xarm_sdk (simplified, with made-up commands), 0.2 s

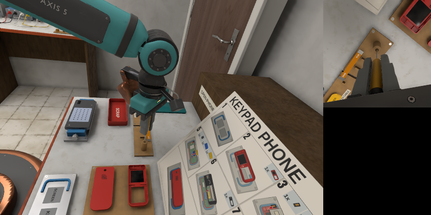R 635 87 97, 0 0 -100, -52 -85 0, 14. Camera 628 -303 450, 8 82 -57, 99 1 15
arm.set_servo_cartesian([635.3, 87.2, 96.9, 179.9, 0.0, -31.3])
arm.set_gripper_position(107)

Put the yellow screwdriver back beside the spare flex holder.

arm.set_servo_cartesian([635.5, 87.4, 71.5, 179.9, 0.0, -31.6])
arm.set_gripper_position(3)
